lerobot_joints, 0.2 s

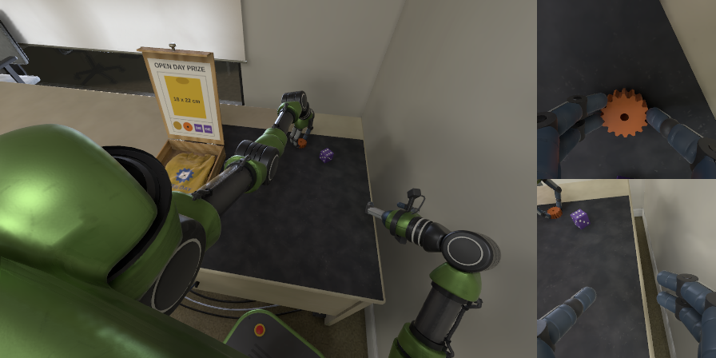R joints -8 8 126 52 -95 78, 563 -32 159, 69 33 -65, 43 -90 0, 62, tips 0 -40 145, 12 39 147, -12 39 147. L joints 14 56 36 20 -56 147, 805 372 23, 0 0 -100, 98 -22 0, 40, tips 0 29 145, 12 -27 146, -12 -30 146. Torso joints 460. Base. Head 35 52. Camera 96 45 717, 50 36 -79, 58 -81 0
{"right_j1.pos": -8.1, "right_j2.pos": 7.7, "right_j3.pos": 126.4, "right_j4.pos": 52.4, "right_j5.pos": -94.6, "right_j6.pos": 77.5, "right_grip.pos": 49, "right_thumb_x.pos": 0.0, "right_thumb_y.pos": -40.2, "right_thumb_z.pos": 145.4, "right_index_x.pos": 11.5, "right_index_y.pos": 38.9, "right_index_z.pos": 146.8, "right_middle_x.pos": -11.5, "right_middle_y.pos": 38.6, "right_middle_z.pos": 146.5, "left_j1.pos": 14.2, "left_j2.pos": 55.6, "left_j3.pos": 35.9, "left_j4.pos": 20.2, "left_j5.pos": -56.3, "left_j6.pos": 147.3, "left_grip.pos": 32, "left_thumb_x.pos": 0.0, "left_thumb_y.pos": 28.7, "left_thumb_z.pos": 144.6, "left_index_x.pos": 11.5, "left_index_y.pos": -27.4, "left_index_z.pos": 145.9, "left_middle_x.pos": -11.5, "left_middle_y.pos": -30.5, "left_middle_z.pos": 146.4, "t1.pos": 460.4, "forward.pos": 0.0, "left.pos": 0.0, "turn_left.pos": 0.0, "pan.pos": 35.4, "tilt.pos": 51.6}

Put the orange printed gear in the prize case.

{"right_j1.pos": -8.1, "right_j2.pos": 7.7, "right_j3.pos": 126.4, "right_j4.pos": 52.4, "right_j5.pos": -94.6, "right_j6.pos": 77.5, "right_grip.pos": 49, "right_thumb_x.pos": 0.0, "right_thumb_y.pos": -40.2, "right_thumb_z.pos": 145.7, "right_index_x.pos": 11.5, "right_index_y.pos": 39.3, "right_index_z.pos": 146.9, "right_middle_x.pos": -11.5, "right_middle_y.pos": 39.0, "right_middle_z.pos": 146.6, "left_j1.pos": 14.2, "left_j2.pos": 55.5, "left_j3.pos": 36.1, "left_j4.pos": 20.2, "left_j5.pos": -56.5, "left_j6.pos": 147.4, "left_grip.pos": 20, "left_thumb_x.pos": 0.0, "left_thumb_y.pos": 16.7, "left_thumb_z.pos": 141.6, "left_index_x.pos": 11.5, "left_index_y.pos": -19.9, "left_index_z.pos": 144.7, "left_middle_x.pos": -11.5, "left_middle_y.pos": -17.9, "left_middle_z.pos": 144.2, "t1.pos": 460.4, "forward.pos": 0.0, "left.pos": 0.0, "turn_left.pos": 0.0, "pan.pos": 35.3, "tilt.pos": 51.6}
